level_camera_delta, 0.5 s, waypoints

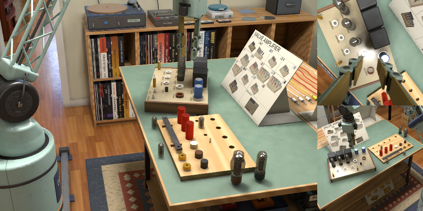R 125 585 1663, 0 100 1, 83 1 -56, 40. Camera 809, 0 45 89, 100 0 0

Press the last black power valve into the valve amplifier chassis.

R563516313499501500500
